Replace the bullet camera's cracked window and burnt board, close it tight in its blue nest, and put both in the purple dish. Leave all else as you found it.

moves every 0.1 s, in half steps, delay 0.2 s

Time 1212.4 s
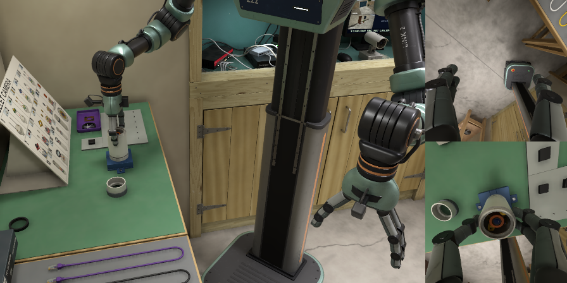C532 R430670529500600500513500599049t500467645i512533646m488533646e470600597 L568634387500600500418500558126t500575645i512426647m488426647e612601447

hold
Rt500528491i500476493m500476493
R502500502500498500500t500513497i500489498m500489498
Rt500499500i500501500m500501500
R502498500500492500500t500498500i500502500m500502500
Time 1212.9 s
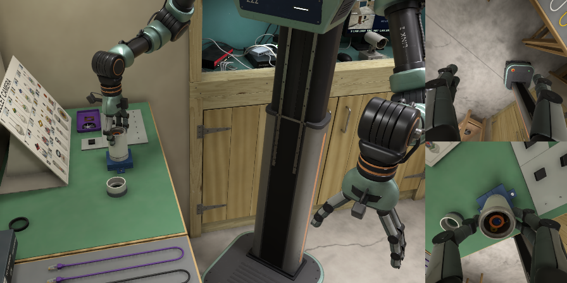C532 R430670529500600501521499598050t500467645i512533646m488534646e469600597 L568634387500600500418500558126t500575645i512426647m488426647e612601447

R502498500498454500500t500498500i500503500m500503500
R502500502498412500500t500497500i500503500m500504500
R502500502500388502500t500497500i500503500
R502498502500382502500
R504498502500380500500t500498500i500501500
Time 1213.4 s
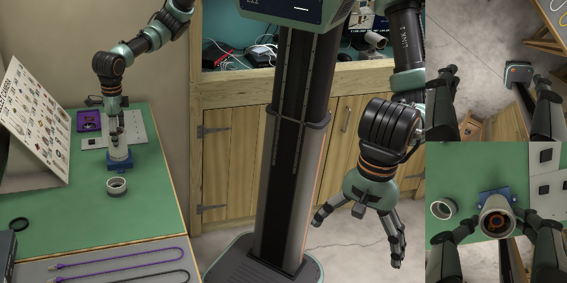C532 R430670529500600500471500596058t500462645i512538646m488538646e470600597 L568634387500600500418500558126t500575645i512426647m488426647e612601447

R504498502500382500500
R502498502502382500500
R502498504502380500500
R502498504500382500500
R502498502500380500500
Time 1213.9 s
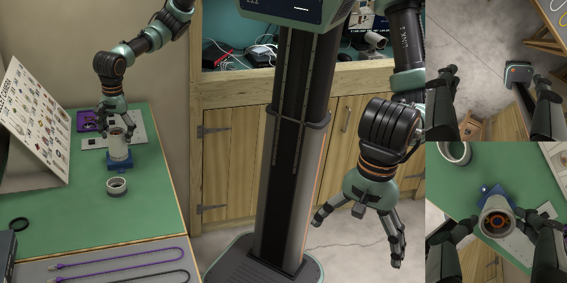C532 R430670529500600500402499521061t500461645i512539646m488539646e470600597 L568634387500600500418500558126t500575645i512426647m488426647e612601447

R500498502500380500500
R500498502500382500500
R500498504500384500500
R502500504502382500500
R500500502502382500500
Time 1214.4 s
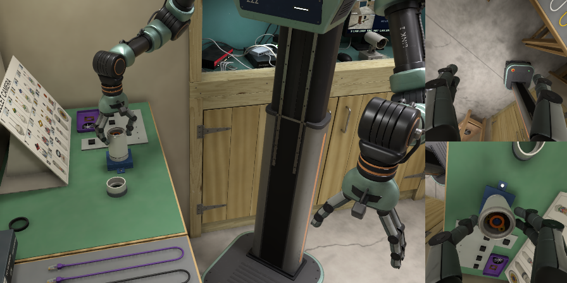C532 R430670529500600500434500425061t500461645i512539646m488539646e469599598 L568634387500600500418500558126t500575645i512426647m488426647e612601447

R500498502500382500500
R500498502500382500500
R500498502500380500500
R500498500500382500500
R500498500500382500500
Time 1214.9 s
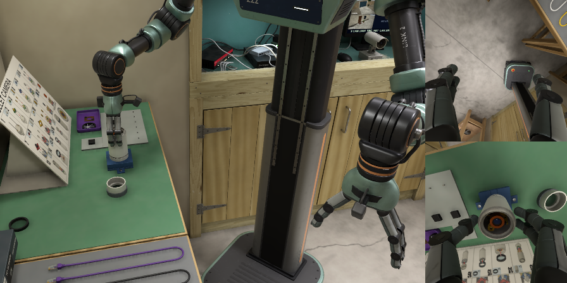C532 R430670529500600500532500405061t500461645i512539646m488539646e469599598 L568634387500600500418500558126t500575645i512426647m488426647e612601447

R500498500502382500500
R502498500502380500500
R502498500500382500500
R502498500500382500500
R500498500500380500500
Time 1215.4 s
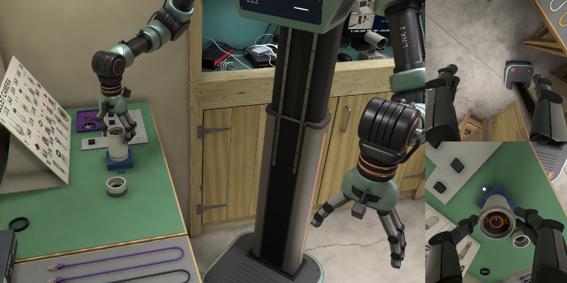C532 R430670529500600501596500471061t500461645i512539646m488539646e469600597 L568634387500600500418500558126t500575645i512426647m488426647e612601447

R500498500500382500500
R502498500500384500500
R502498500500416500500
R502498502500458500500
hold
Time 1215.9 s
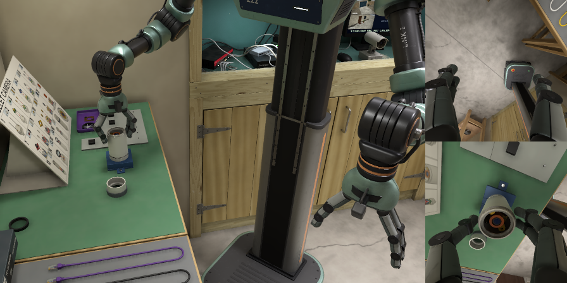C532 R430670529500600500574500567061t500461645i512539646m488539646e469600597 L568634387500600500418500558126t500575645i512426647m488426647e612601447

hold
Rt500502500i500498500m500498500
Rt500510500i500490500m500490500
Rt500505500i500496500m500496500
Rt500516497i500488498m500488498
Rt500527492i500480495m500480495
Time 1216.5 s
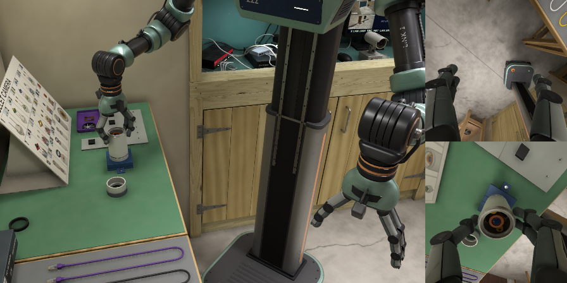C532 R430670529500600500568500574052t500465645i512534646m488534646e469600597 L568634387500600500418500558126t500575645i512426647m488426647e612601447

Rt500532489i500476494m500476494
R502498500500502500500i500476494
R502498502500534500500t500532488i500474493m500474493
R502498502500578500500t500532489
R502498502498608500500
R502498502498616502500
R502498502500620502500
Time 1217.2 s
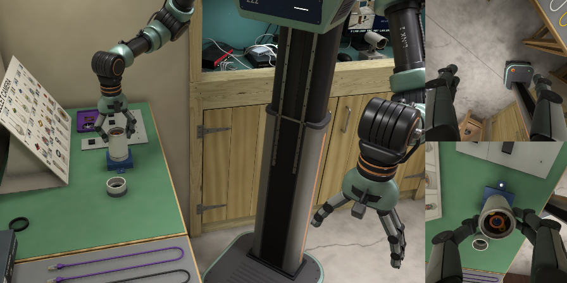C532 R430670529500600500593500536050t500467645i512534646m488534646e469600597 L568634387500600500418500558126t500575645i512426647m488426647e612601447

R502498502500620500500
R502498502500620500500
R502498502500618500500
R502498502500620500500
R502498502498620502500
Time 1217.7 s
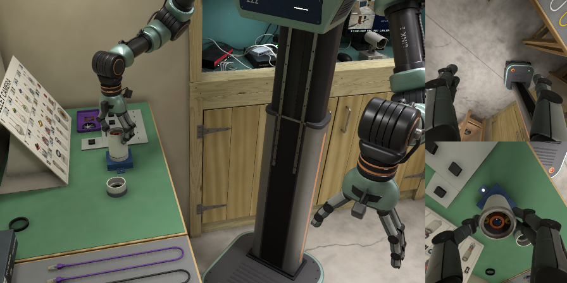C532 R430670529500600500584500446050t500467645i512534646m488534646e469600597 L568634387500600500418500558126t500575645i512426647m488426647e612601447

R502498502498618502500
R502498502500616500500
R502498500500618500500
R502498500500620500500
R504498500500620500500
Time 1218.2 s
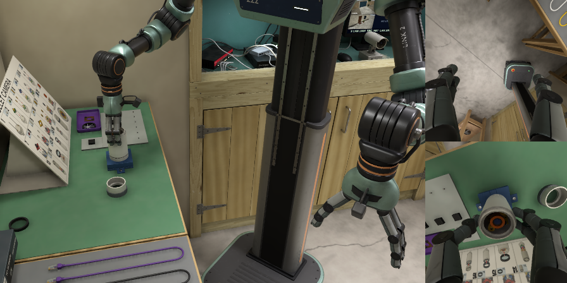C532 R430670529500600500483500401050t500467645i512534646m488534646e469600597 L568634387500600500418500558126t500575645i512426647m488426647e612601447

R502498500498622500500
R502498500498620502500
R502498500500620502500
R502498500500618500500
R502498500500620500500
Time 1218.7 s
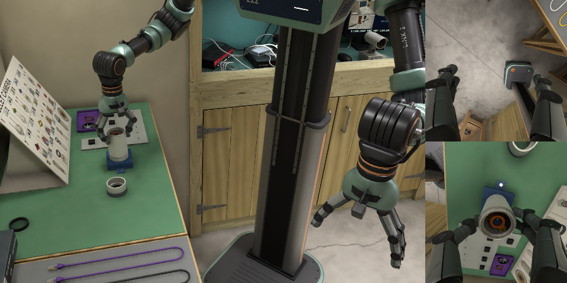C532 R430670529500600500406500466050t500467645i512534646m488534646e470600597 L568634387500600500418500558126t500575645i512426647m488426647e612601447

R502498500498620500500
R502498500498620500500
R500498502500618500500
R500498502500618500500
R500498500500620500500
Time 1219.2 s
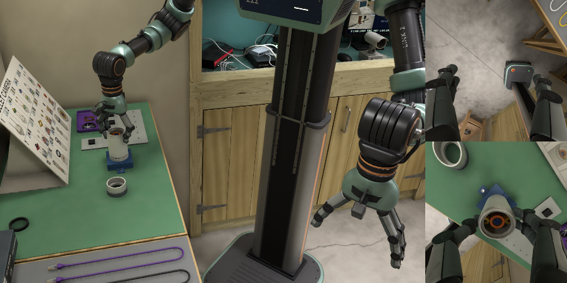C532 R430670529500600500424500565050t500467645i512534646m488534646e470600597 L568634387500600500418500558126t500575645i512426647m488426647e612601447

R502498500500618500500
R502498502500620500500
R500498502500596502500
R500498502500552500500
R502498502500518500500
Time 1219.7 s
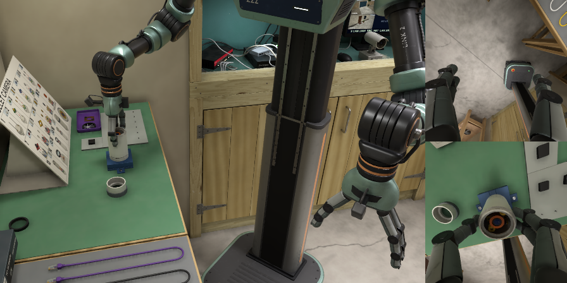C532 R430670529500600500514500599050t500467645i512534646m488534646e470600597 L568634387500600500418500558126t500575645i512426647m488426647e612601447

hold
hold
R502498502500498500500t500518495i500485497m500485497
Rt500502500i500498500m500498500
Rt500499500i500501500m500501500
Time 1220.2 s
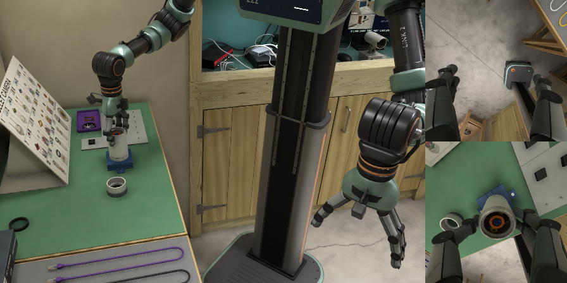C532 R430670529500600500521500598050t500466645i512534646m488534646e470600597 L568634386500600500418500558126t500575645i512426647m488426647e612601447

R502498500500494500500t500498500i500503500m500503500
R502498500500454500500t500497500i500504500m500504500
R502500500500412500500
R502498502500388500500t500498500m500502500
R502498502500384500500t500498500
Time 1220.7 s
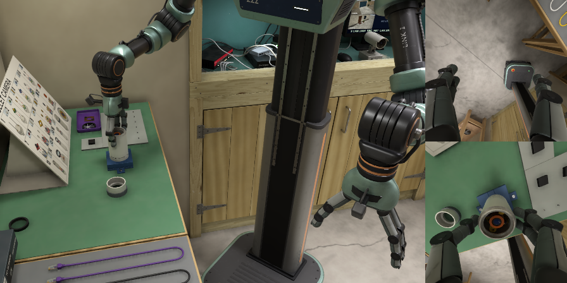C532 R430670529500600500490499599058t500462645i512538646m488538646e470600597 L568634387500600500418500558126t500575645i512426647m488426647e612601447

R502498502500380500500
R504498502500382500500
R504498502500382500500
R502498504500382500500
R502498504500380500500
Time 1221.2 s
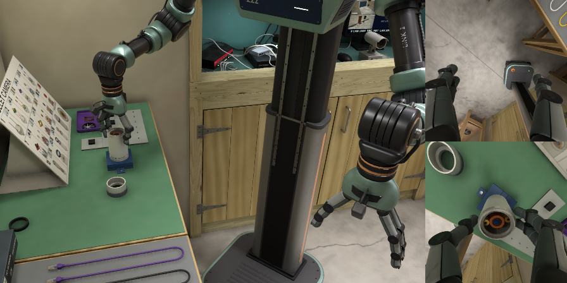C532 R430670529500600500409499542061t500461645i512539646m488539646e470600597 L568634387500600500418500558126t500575645i512426647m488426647e612601447

R502498504500382500500
R502500502500382500500
R500500502502382500500
R500498502502382500500
R500498502500380500500
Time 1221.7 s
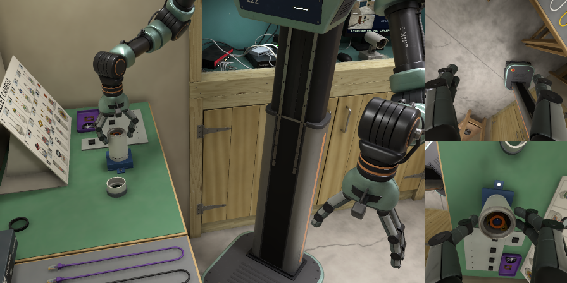C532 R430670529499600500419500441061t500461645i512539646m488539646e470600598 L568634387500600500418500558126t500575645i512426647m488426647e612601447

R500498502500380500500
R500498502500380500500
R500498502502382500500
R500498502502382500500
R500498502500384500500
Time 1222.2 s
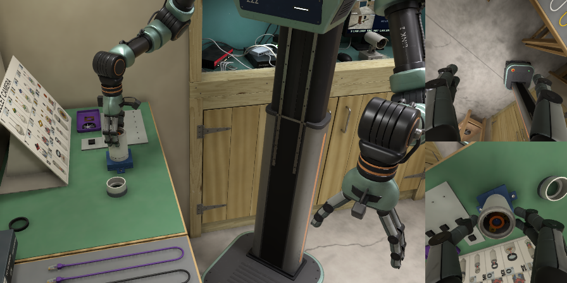C532 R430670529500600500512500401061t500461645i512539646m488539646e469600598 L568634387500600500418500558126t500575645i512426647m488426647e612601447

R500498500500380500500
R500498502500380500500
R502498500500382500500
R502498500502382500500
R502498500502380500500
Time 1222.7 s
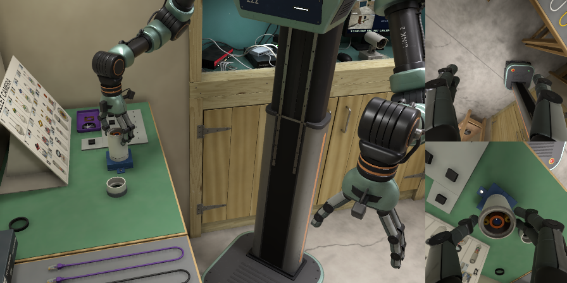C532 R430670529500600500592500461061t500461645i512539646m488539646e469599598 L568634387500600500418500558126t500575645i512426647m488426647e612601447

R500498500500380500500
R500498500500382500500
R502500500500382500500
R502500500500414500500
R502498500500460500500
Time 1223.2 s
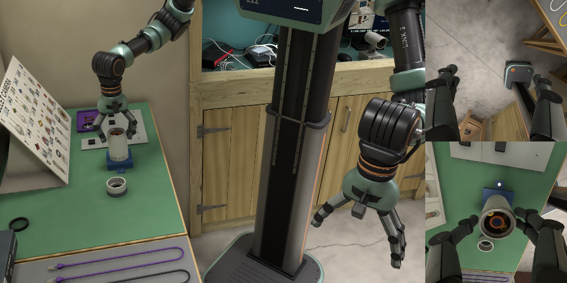C532 R430670529500600500580500561061t500461645i512539646m488539646e469600597 L568634387500600500418500558126t500575645i512426647m488426647e612601447

R502498502500490500500
R502498502
Rt500502500i500498500m500498500
Rt500510500i500490500m500490500
Rt500505500i500496500m500496500
Rt500516497i500488498m500488498
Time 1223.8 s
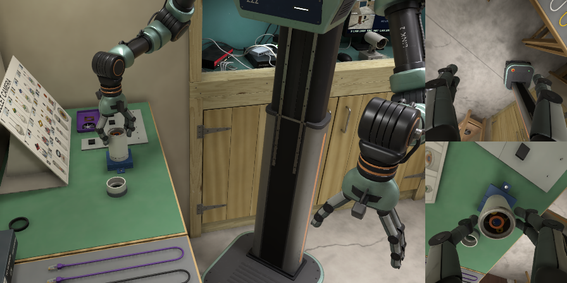C532 R430670529500600500567500574061t500461645i512538646m488538646e470600597 L568634387500600500418500558126t500575645i512426647m488426647e612601447

Rt500526493i500481496m500480496
Rt500532489i500476494m500475494
R502498500500502500500
R502498502500534500500t500532488i500474493m500473493
R502498502500578500500
R502498502498608500500
R502498502498618502500
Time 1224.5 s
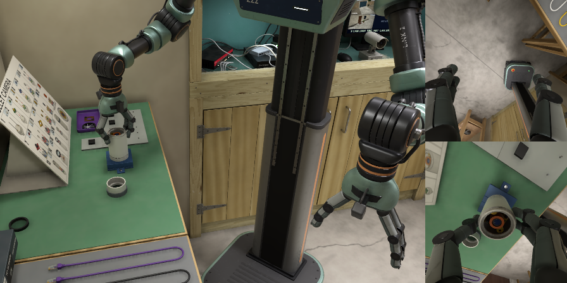C532 R430670529500600500578500562049t500467645i512533646m488534646e469600597 L568634387500600500418500558126t500575645i512426647m488426647e612601447

R502498502500620500500
R502498502500618500500
R502498502500618500500
R502498502500620500500
R502498502500620500500
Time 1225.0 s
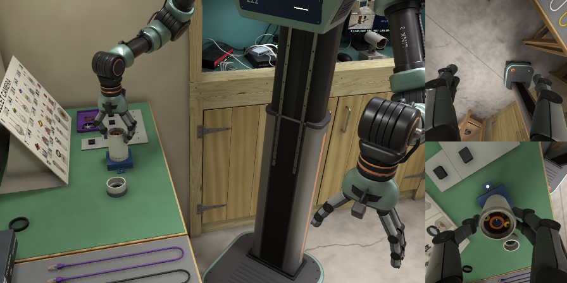C532 R430670529500600500593500464049t500467645i512533646m488534646e469600597 L568634387500600500418500558126t500575645i512426647m488426647e612601447

R502498502500620502500
R502498502500620502500
R502498502498618500500
R502498502498620500500
R502498500500618500500
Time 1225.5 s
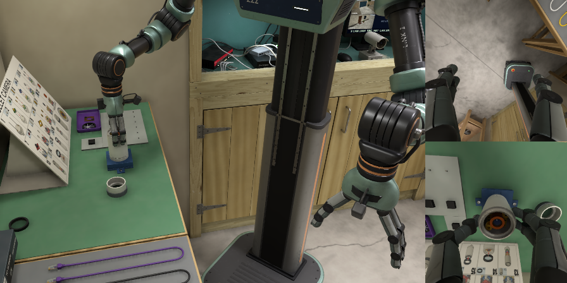C532 R430670529500600500515500401049t500467645i512533646m488534646e469600598 L568634387500600500418500558126t500575645i512426647m488426647e612601447

R502498500500620500500
R502498500500618500500
R502498500500618500500
R502498500500618502500
R502498500500618502500
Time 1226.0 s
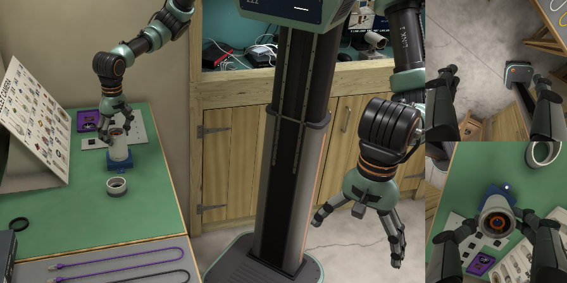C532 R430670529500600500421500439049t500467645i512533646m488534646e470600597 L568634387500600500418500558126t500575645i512426647m488426647e612601447

R502498500498620500500
R502498500498618500500
R502498502500622500500
R502498500500620500500
R500498500500620500500
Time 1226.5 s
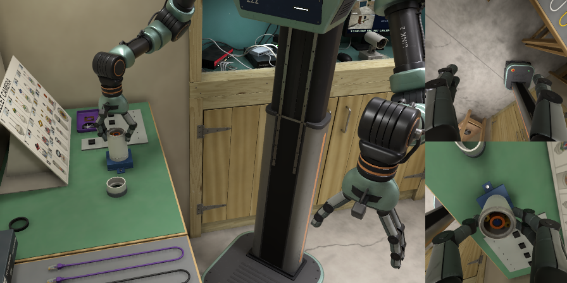C532 R430670529500600500407500538049t500467645i512533646m488534646e470600597 L568634387500600500418500558126t500575645i512426647m488426647e612601447

R500498500500620502500
R500498502500620502500
R500498502498618500500
R500498502498596500500
R502498502500552500500
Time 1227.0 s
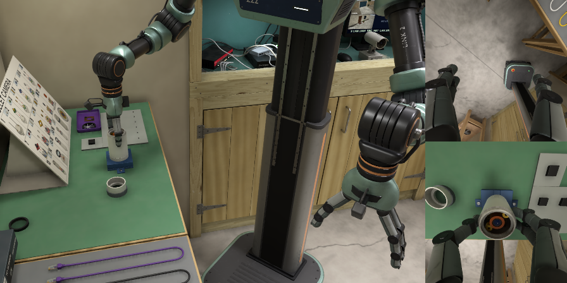C532 R430670529500600500488500599049t500467645i512533646m488534646e470600597 L568634387500600500418500558126t500575645i512426647m488426647e612601447

hold
hold
hold
hold
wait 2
R504498502
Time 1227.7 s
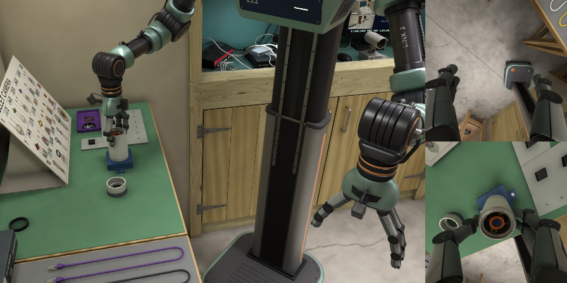C532 R430671529500600500521500598049t500467645i512533646m488534646e470600597 L568634387500600500418500558126t500575645i512426647m488426647e612601447

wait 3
Rt500518495i500485497m500485497
R502498502500498500500t500502500i500498500m500498500
R502498502500500500500t500499500i500501500m500501500
R502498500500494500500t500498500i500503500m500503500
R502498500500456500500t500497500i500504500m500504500
R502500500500412500500i500504500m500504500
